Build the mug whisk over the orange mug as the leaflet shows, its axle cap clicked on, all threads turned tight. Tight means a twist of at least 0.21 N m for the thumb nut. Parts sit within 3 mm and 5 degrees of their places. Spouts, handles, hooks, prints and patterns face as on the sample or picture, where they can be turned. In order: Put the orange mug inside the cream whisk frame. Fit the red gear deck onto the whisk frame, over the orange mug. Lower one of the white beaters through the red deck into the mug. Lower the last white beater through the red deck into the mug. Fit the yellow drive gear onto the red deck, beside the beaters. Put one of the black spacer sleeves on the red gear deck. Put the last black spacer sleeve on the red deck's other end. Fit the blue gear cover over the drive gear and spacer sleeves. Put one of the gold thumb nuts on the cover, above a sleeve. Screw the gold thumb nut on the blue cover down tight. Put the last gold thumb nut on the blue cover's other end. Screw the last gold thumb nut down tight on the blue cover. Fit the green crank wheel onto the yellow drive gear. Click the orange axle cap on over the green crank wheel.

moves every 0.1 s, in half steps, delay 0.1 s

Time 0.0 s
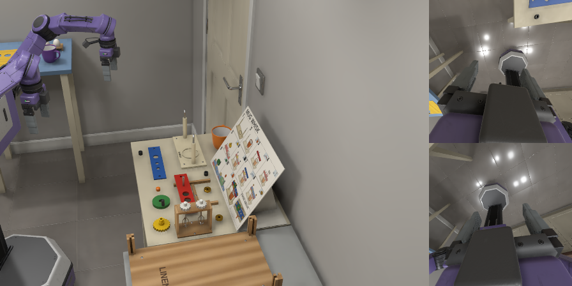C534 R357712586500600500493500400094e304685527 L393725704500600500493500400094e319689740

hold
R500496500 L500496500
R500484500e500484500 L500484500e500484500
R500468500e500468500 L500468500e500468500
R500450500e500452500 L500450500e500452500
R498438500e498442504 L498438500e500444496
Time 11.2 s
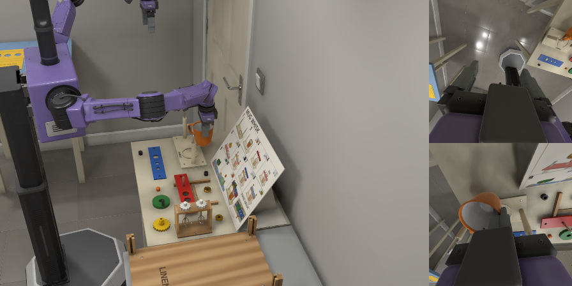C534 R495774667498600506527506404005e450698596 L427695764500600500536500407094e345659765

R484494486503452503500
R484494486504454502500
R484492486504454502500
R484492486504454502500e502512481
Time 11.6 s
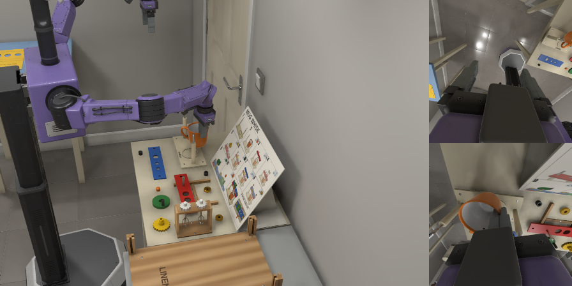C534 R492773664495600506553508415005e450698593 L427695764500600500536500407094e345659765

R484492486504454502500
R486494487503456503500
R486498487504458502500
R489508491504464502500
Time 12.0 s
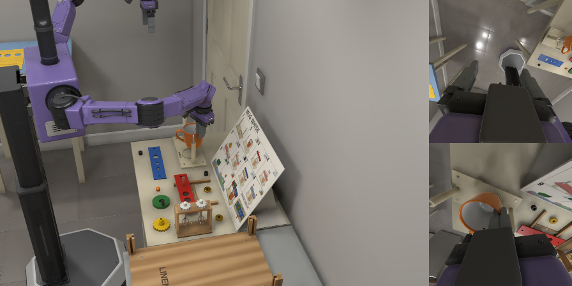C534 R489772662493600506574510433005e450700589 L427695764500600500536500407094e345659765

R489522491502472501500
R494530495502482501500
R495532496
R498522499
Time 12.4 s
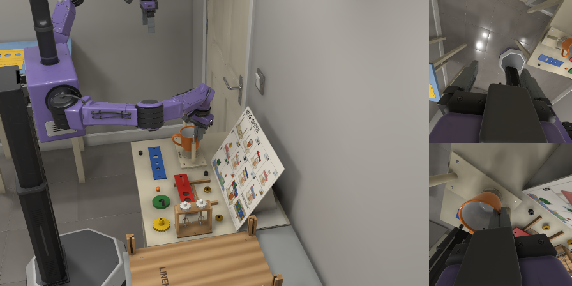C534 R488775661491599506584511448005e450701588 L427695764500600500536500407094e345659765

hold
hold
hold
R500504500499500502500
R499510502498498504500
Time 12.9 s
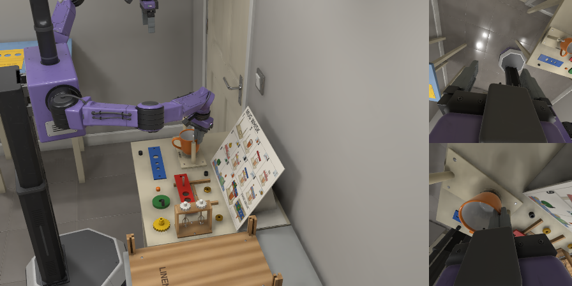C534 R488778660491599506585511449005e450703588 L427695764500600500536500407094e345659765

R499516502
R499516502
R500510500500500500500
hold
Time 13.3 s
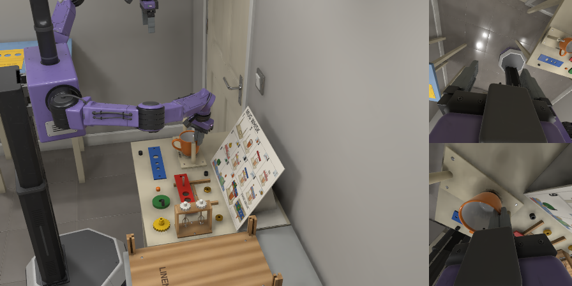C534 R488781661489599505585512449005e450704589 L427695764500600500536500407094e345659765

hold
hold
hold
R500500500500500500524
hold
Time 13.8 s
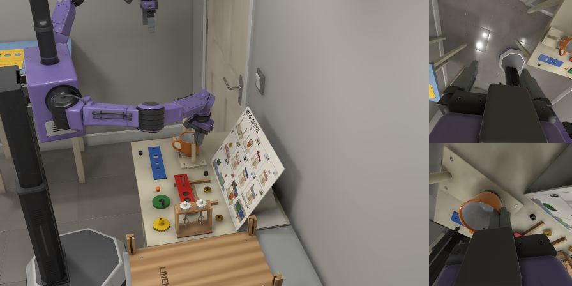C534 R488781661490599505585511449005e450704589 L427695764500600500536500407094e345659765

hold
hold
R500494500e501506498
R500482500
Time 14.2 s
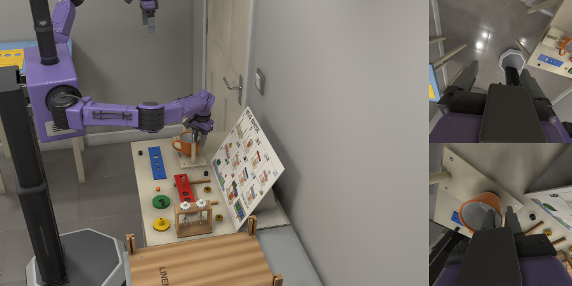C534 R488781661490599505585511449029e450704589 L427695764500600500536500407094e345659765

R500460500
R498432499
R498404495498498499500
R496384485498494499500e491446476
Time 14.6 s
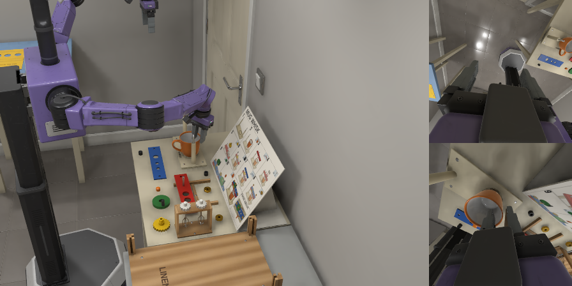C534 R488774661490599505585511449029e450702588 L427695764500600500536500407094e345659765

R492390459499486497509e488452455
R488416424502474496500e482472424
R484454396500464496507e473490400
R481492377500456496500
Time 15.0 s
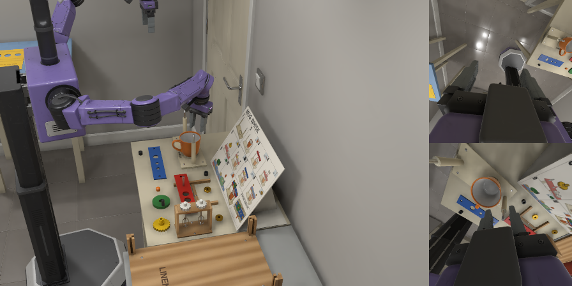C534 R487757653492600505590509458046e448694581 L427695764500600500536500407094e345659765

R479518369501454494507
R479530367501452494500
R478534369499454493508
R478534369498452495500
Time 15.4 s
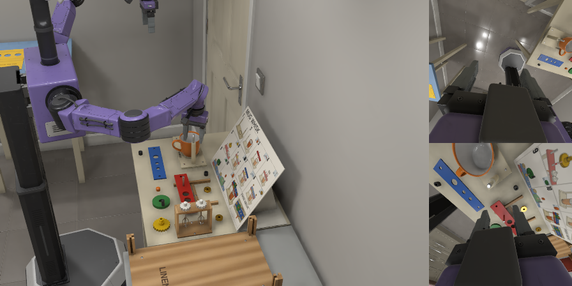C534 R483759632495600504598506483061e441696562 L427695764500600500536500407094e346659765

R478538371496454494507
R478542371496454494500
R479558383496458494504
R484580400497464497500
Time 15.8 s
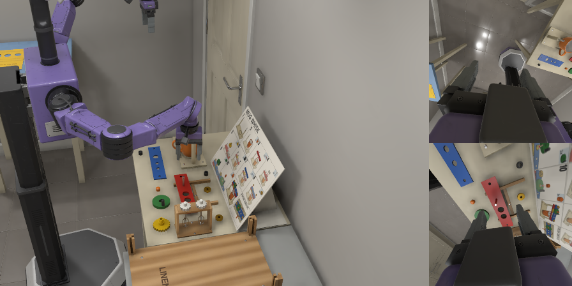C534 R480765610499600501600501510071e430700546 L427695764500600500536500407094e345659765

R489600429498474499500
R494608460498486499500
R497594483e502524501 Le500498500
R498570495
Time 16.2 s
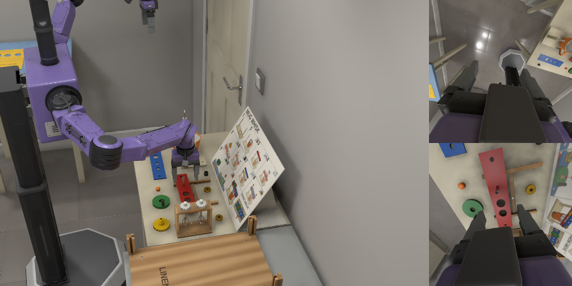C534 R478781598499600500597501524071e423705539 L427695764500600500536500407094e345659765

R498542499
R500520500
hold
hold
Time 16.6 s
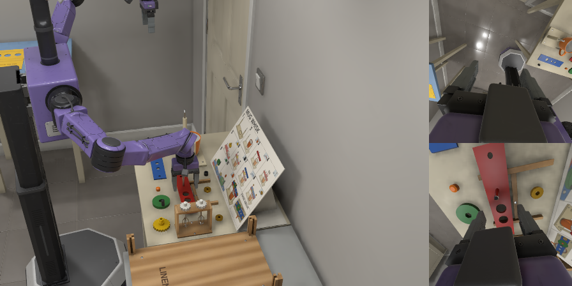C534 R478789598500600500597500524071e424707540 L427695764500600500536500407094e345659765

hold
R500508500
R500518500
R500534500
R500542500
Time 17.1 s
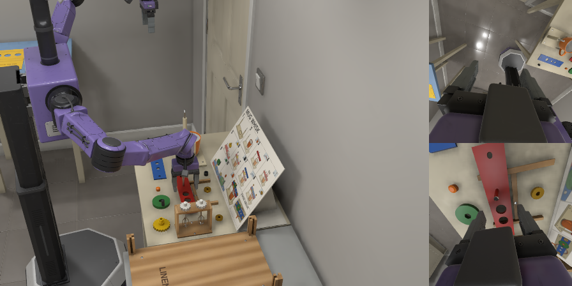C534 R478790598500600500597500524071e424708540 L427695764500600500536500407094e345659765

R499542502
R499534502
R500520500
hold
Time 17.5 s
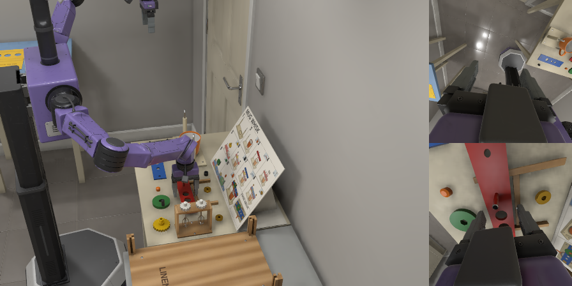C534 R478797598500600500597500524071e426709541 L427695764500600500536500407094e345659765

hold
R500500500500500500466
hold
hold
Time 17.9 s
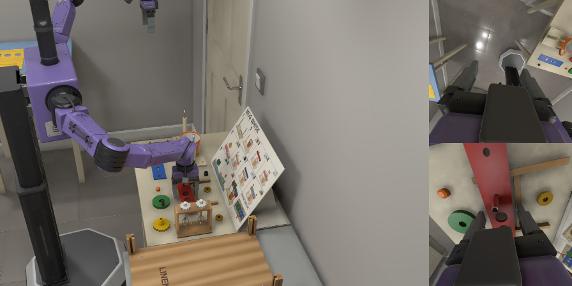C534 R478798598500600500597500524070e426709542 L427695764500600500536500407094e345659765

hold
R500498500
R500486500
R499470502
R498440510
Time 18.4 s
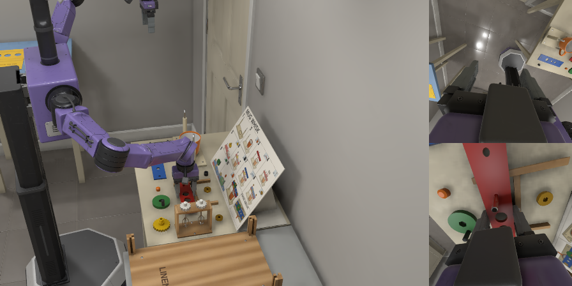C534 R478797598500600500597500524051e426709542 L427695764500600500536500407094e345659765

R494416523
R489400548
R486400575
R480412601e538482533
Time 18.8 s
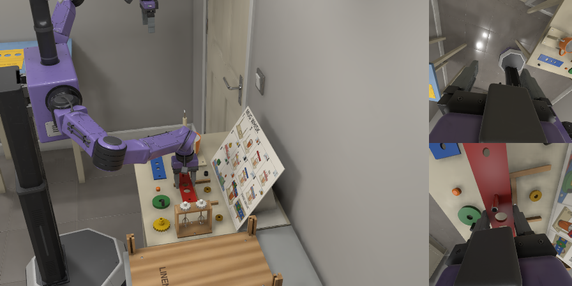C534 R477785601500600500597500524051e425706540 L427695764500600500536500407094e345659765

R477426617
R476436625
R475440627
R475442627
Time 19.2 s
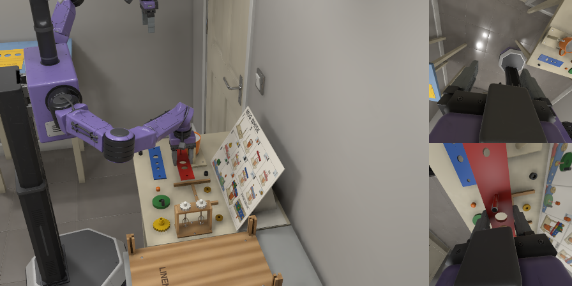C534 R474772619500600500597500524051e432703548 L427695764500600500536500407094e345659765

R475442627e554470589
R475442627e549468595
R475442627e543468599
R476444625e536468600
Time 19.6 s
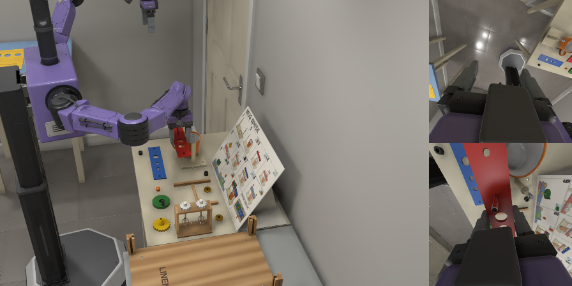C534 R470762641500600499597500524051e442697563 L427695764500600500536500407094e345659765

R476448619
R479464603
R482484582
R489508552
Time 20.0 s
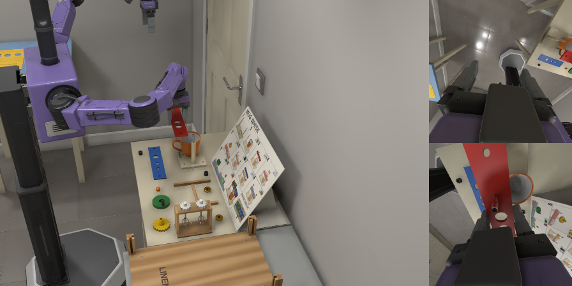C534 R466754661500600499597501524051e447692580 L427695764500600500536500407094e345659765

R495524526
R498522508
hold
R500502500
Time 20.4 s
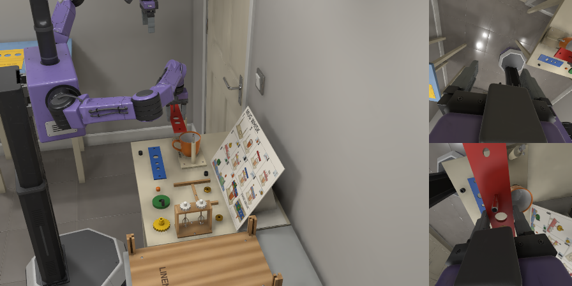C534 R464756668500600500597500524051e448692586 L427695764500600500536500407094e345659765

hold
hold
R510500502
R524500505
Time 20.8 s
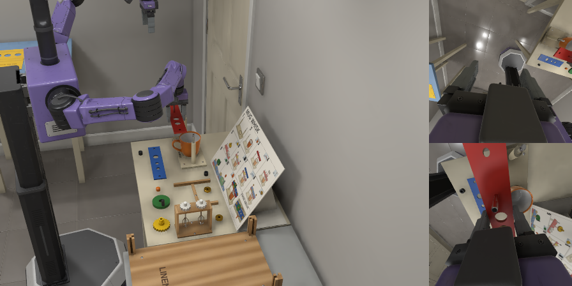C534 R464756668500600500597500524051e448692586 L427695764500600500536500407094e345659765

R546500510e504512520
R561500515e504516524
R563504516
R553510513503498499500
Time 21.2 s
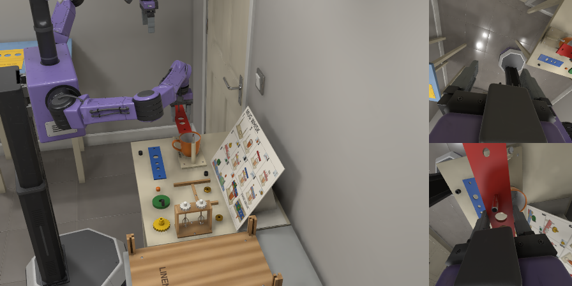C534 R471756670499600500597501524051e449693589 L427695764500600500536500407094e345659765

R533520509
R516524503
R504520500
R501512498
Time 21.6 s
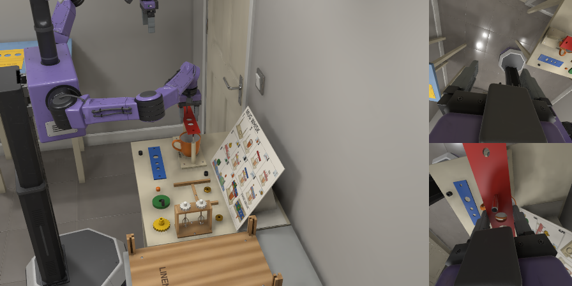C534 R478759672499600501597500525051e449696592 L427695764500600500536500407094e345659765

R503508499
R504508500
R501508503
R496506505
